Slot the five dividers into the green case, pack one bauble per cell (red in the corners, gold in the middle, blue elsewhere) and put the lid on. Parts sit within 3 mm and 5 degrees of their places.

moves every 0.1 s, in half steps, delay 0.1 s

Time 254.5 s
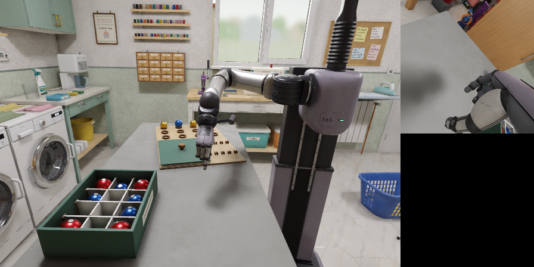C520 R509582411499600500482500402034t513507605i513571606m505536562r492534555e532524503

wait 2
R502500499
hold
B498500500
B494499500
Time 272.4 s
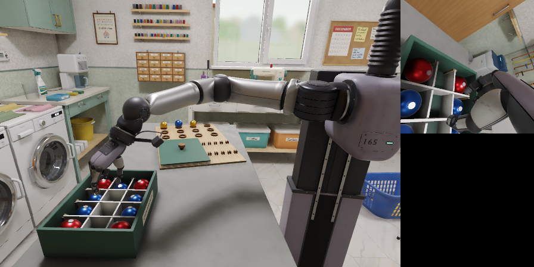C520 R448579369489599510443501418029t513511605i513568605m505536562r492534555e519526434

R652512507492452484500
R648512506492454486500
R641512505494456485500
R618510502495462487500
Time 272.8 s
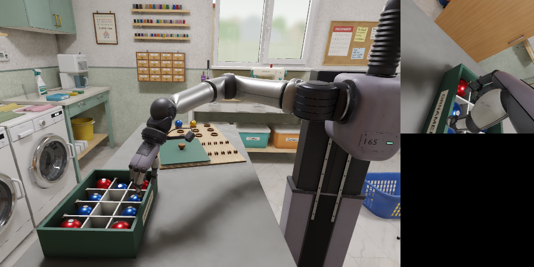C520 R472581370494600503466501406030t513510605i513569605m505536562r492534555e528527447

R591508502496470489500
R556504500
R530502499499490496500
hold
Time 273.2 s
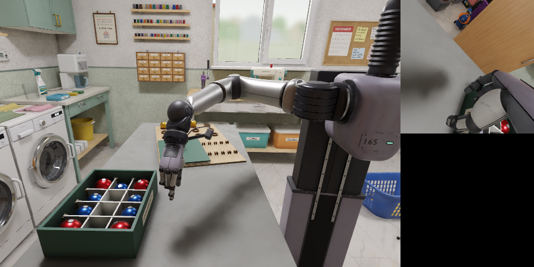C520 R488582371499600500483500401030t513510605i513569605m505536562r492534555e533528453

hold
hold
hold
B499500500
B495499500
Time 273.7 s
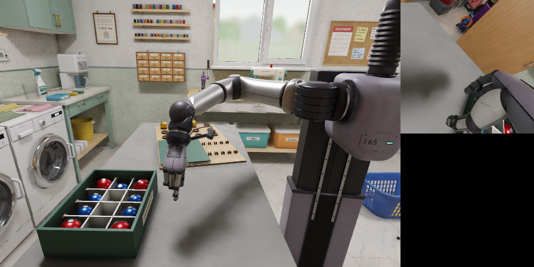C520 R489583371500600500485500401030t513510605i513569605m505536562r492534555e534528453

B489498500
B483498500
B478497500
B473496500
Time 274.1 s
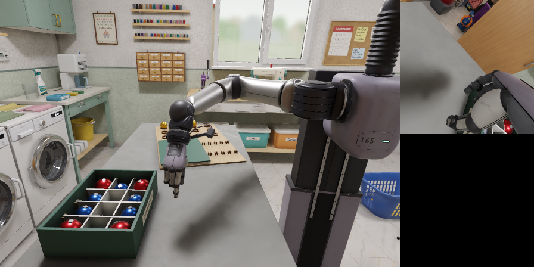C520 R489583375500600500485500401030t513510605i513569605m505536562r492534555e534528458

B468496500
B463495500
B458494500
B453493500
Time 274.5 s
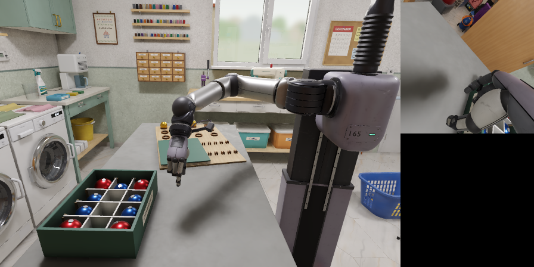C520 R489583389500600500485500401030t513510605i513569605m505536562r492534555e534528472

B449493500
B445493500
B442492500
B439491500
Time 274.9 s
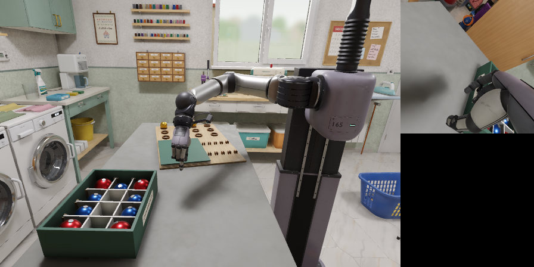C520 R489583412500600500485500401030t513510605i513569605m505536562r492534555e534528494

B436491500
B433491499
B432491499
B430490500
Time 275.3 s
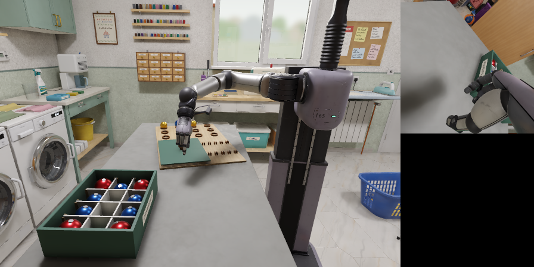C520 R490583440500600500485500401030t513510605i513569605m505536562r492534555e535528523

B429490500
B428490500
B428490500
B428490500
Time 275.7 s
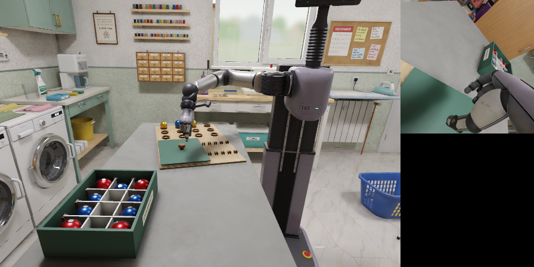C520 R490583472500600500485500401030t513510605i513569605m505536562r492534555e535528555

B429490500
B430491500
B432491500
B434491500
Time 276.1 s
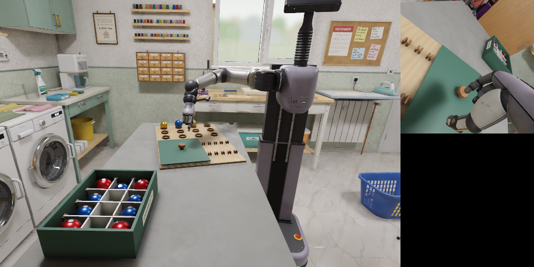C520 R491583504500600500485500401030t513510605i513569605m505536562r492534555e536528587

B436491500
B438491500
B441492500
B445492500
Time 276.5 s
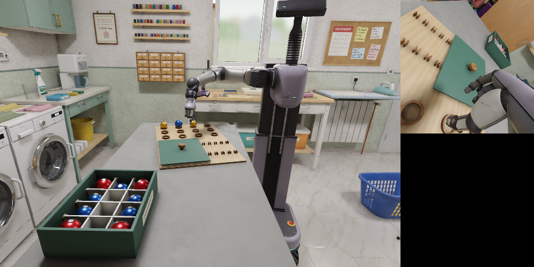C520 R491583533500600500485500401030t513510605i513569605m505536562r492534555e536528615

B449493500
B454494500
B458494500
B462495500
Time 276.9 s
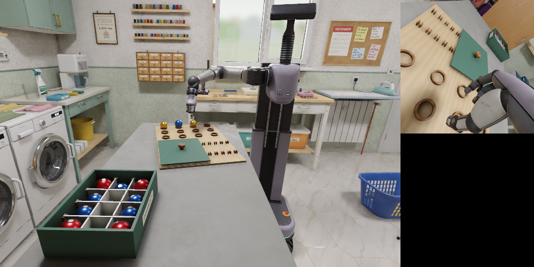C520 R492583557500600500485500401030t513510605i513569605m505536562r492534555e536528638

B467496500
B473496499
B478497500
B483498500
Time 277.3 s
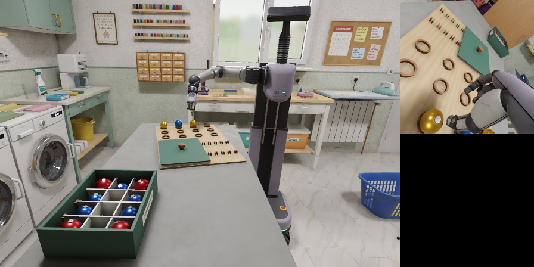C520 R492582572500600500485500401030t513510605i513569605m505536562r492534555e537528654

B489498500
B495499500
hold
hold
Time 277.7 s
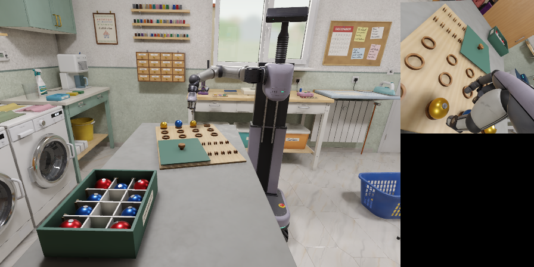C520 R492583577500600500485500401030t513510605i513569605m505536562r492534555e537528659

hold
hold
hold
hold
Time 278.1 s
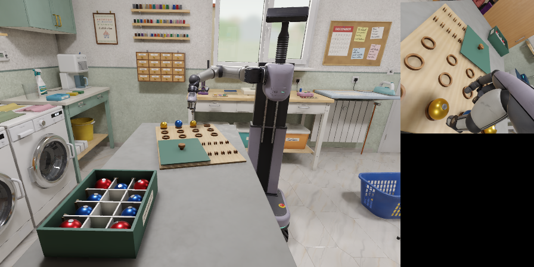C520 R492583577500600500485500401030t513510605i513569605m505536562r492534555e537528659

hold
R502520495
R502542495
R502566493
R500578494
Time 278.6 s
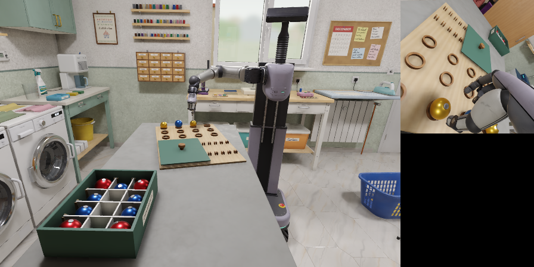C520 R492585576500600500485500401030t513510605i513569605m505536562r492534555e536529659

R500574496
R501562497
R502540499
R504520499
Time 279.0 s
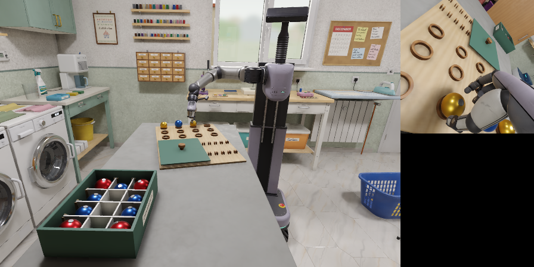C520 R492597576500600500485500401030t513510605i513569605m505536562r492534555e534531656

hold
Rt500504500i500496500
Rt500505500i500495500
Ri500495500
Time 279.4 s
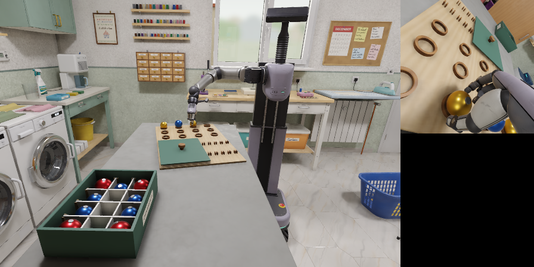C520 R492600576500600500485500401030t513510605i513569605m505536562r492534555e534531656

Rt500504500i500495500
Rt500501500i500498500
Rt500504499i500496499m500500499r500500499
Rm500500498r500500498
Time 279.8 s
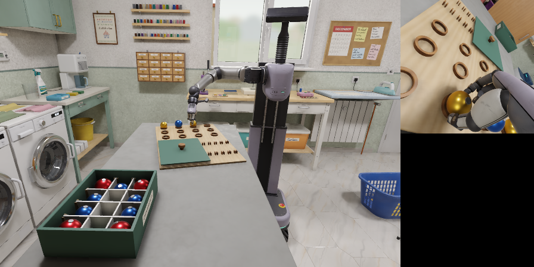C520 R492600576500600500485500401025t513513605i512565606m505536562r492534555e534531656

Rt500505499i500495499m500500497
Rr500500498
Rm500500498r500500498
Rr500501498
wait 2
R501482497
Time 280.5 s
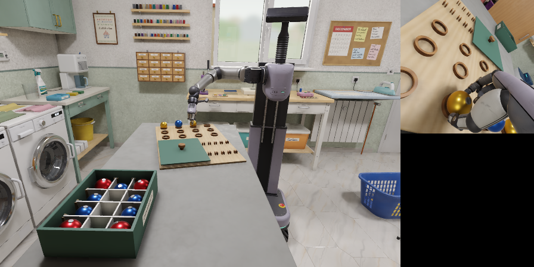C520 R492600576500600500485500401024t513514604i512564605m505536558r492534551e534531656

R501464497
R502438499
R499418498500502500500
R485406493500506500500
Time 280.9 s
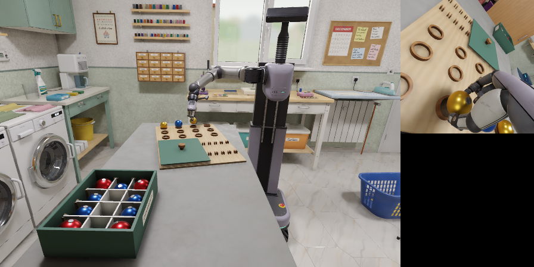C520 R492594576500600500485500401024t513514604i512564605m505536558r492535551e535530657

R466408485500514500500e489484487
R436432473500526500500e471492468
R409460462499536498500e458494452
R391482454499542498500
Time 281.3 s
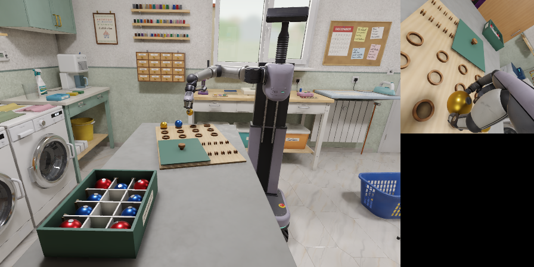C520 R485580573500600500476500403024t513514604i512564605m505536558r492535551e534527656

R381492451500546500500
R379498452500548500500
R379498452500548500500
R382500453500548500500
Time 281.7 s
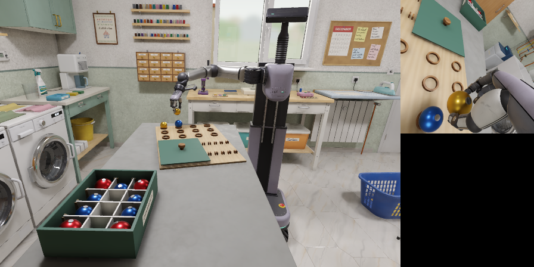C520 R466579566502600500452501412024t513514604i512564605m505536558r492535551e525527644

R389498454498546501500
R407500463499538503500
R429500471501528502500
R458498484501518502500
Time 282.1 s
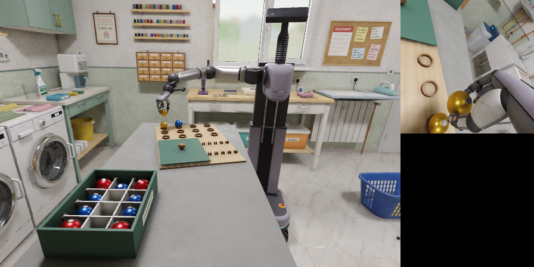C520 R448579559502600499433501426024t513514604i512564605m505536558r492535551e518528629

hold
R495498498
hold
hold
